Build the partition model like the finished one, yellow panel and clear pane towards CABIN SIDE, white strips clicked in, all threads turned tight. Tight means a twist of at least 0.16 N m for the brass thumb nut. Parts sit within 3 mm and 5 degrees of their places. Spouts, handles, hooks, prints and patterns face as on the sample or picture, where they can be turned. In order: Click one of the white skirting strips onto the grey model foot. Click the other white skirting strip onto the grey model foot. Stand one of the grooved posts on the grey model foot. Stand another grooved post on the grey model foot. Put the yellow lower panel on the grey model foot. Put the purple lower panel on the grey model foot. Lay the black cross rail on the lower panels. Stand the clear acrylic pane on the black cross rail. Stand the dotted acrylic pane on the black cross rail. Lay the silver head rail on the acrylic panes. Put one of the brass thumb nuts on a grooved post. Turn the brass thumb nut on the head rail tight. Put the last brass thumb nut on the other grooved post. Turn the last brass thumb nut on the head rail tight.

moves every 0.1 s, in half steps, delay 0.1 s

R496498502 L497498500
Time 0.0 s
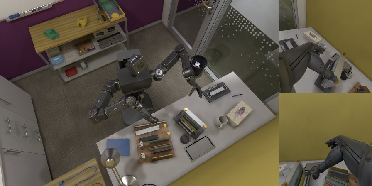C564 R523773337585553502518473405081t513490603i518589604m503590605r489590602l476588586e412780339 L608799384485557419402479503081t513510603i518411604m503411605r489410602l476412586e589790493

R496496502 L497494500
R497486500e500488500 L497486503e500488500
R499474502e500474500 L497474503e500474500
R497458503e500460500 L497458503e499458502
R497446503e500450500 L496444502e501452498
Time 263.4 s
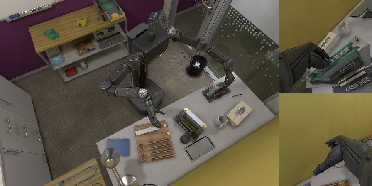C564 R530749321574553459469473409081t513490603i518589604m503590605r489590602l476588586e436755384 L696832431503600497456504590001t512467605i520454605m504454605r492464548l483467544e634784506

hold
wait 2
L499498502t501490497i499505498m500505498l500501501
Lt500499500i500501500m500501500l500500501
Lt500501500i500499500m500499500l500499500
Lt500501500i500498500m500498500l500499500
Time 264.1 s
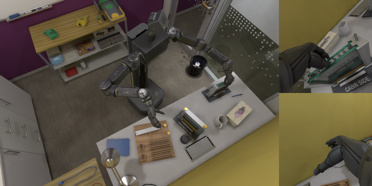C564 R530749321574553459469473409081t513490603i518589604m503590605r489590602l476588586e436755384 L696834431503600497456504590003t512469605i521454606m504453606r492464547l483467545e634785506

Lt500501499i500498499m500498499
Lt500502500i500497500m500497500
Lt500505500i500496500m500496500r500502502l500500501
Lt501506500m501497500r500501503
Lr500502504l500500501
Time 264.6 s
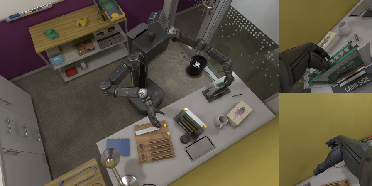C564 R530749321574553459469473409081t513490603i518589604m503590605r489590602l476588586e436755384 L696834430503600498456504590010t512472605i520449605m504449606r492465548l482467545e634785506

Lr500501505l500500501
Lm501500500l500500501
Lr500500503l500500501
L497498500l500500501
Lr500500501l500500501
L498498499t500500499i499500500r500500501l500500501
Ll500500501
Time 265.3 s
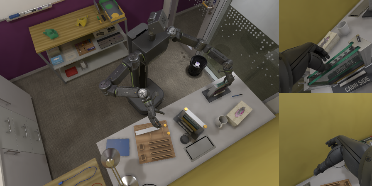C564 R530749321574553459469473409081t513490603i518589604m503590605r489590602l476588586e436755384 L696834430503600498456504590015t513475605i520448605m505448605r492466555l482467547e634785506

L500494500t500499500l500500501
L500486500t500499500l501500502
L500470500e504482501
L499448502t500499500
L495424506498498499500
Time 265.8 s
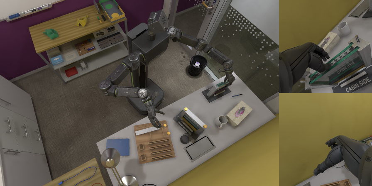C564 R530749321574553459469473409081t513490603i518589604m503590605r489590602l476588586e436755384 L696832430503600497456504590014t513474604i520448605m505448605r492466555l482467549e634784505

L488400511497496495500
L477398525490492487500
L462416544485486477500
L450448558479482472500
L444472563477480471500
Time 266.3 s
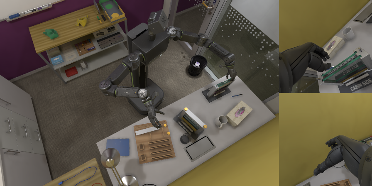C564 R530749321574553459469474409081t513490603i518589604m503590605r489590602l476588586e436755384 L694814433510599494453510587013t513473604i520448605m505448605r492466555l482467550e636778517

L446488557479484472500
L456496544482488478500
L469500529489492486500
L480500515
hold
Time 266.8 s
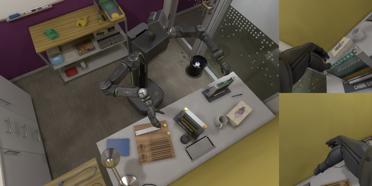C564 R530749321574553459469473409081t513490603i518589604m503590605r489590602l476588586e436755384 L685810443530594483447531579013t513473604i520448605m505448605r492466555l482467550e632777539

hold
hold
hold
B500498498
B501492491
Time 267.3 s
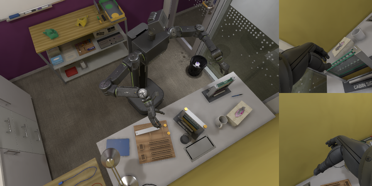C564 R530749321574553459469473409081t513490603i518589604m503590605r489590602l476588586e436755384 L684810443531593483446532578013t513473604i520448605m505448605r492466555l482467550e632777540

B502483481
B503473470
B504464460
B504456452
B504450445
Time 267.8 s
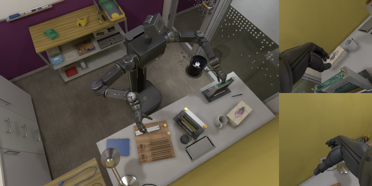C564 R504749311570553451459473413081t513490603i518589604m503590605r489590602l476588586e420755383 L669811416529594479455532583013t513473604i520448605m505448605r492466555l482467550e628777522

B504444438
L499498504498500499500 B504440432
B504437429
B504434427
L496496502 B505433426
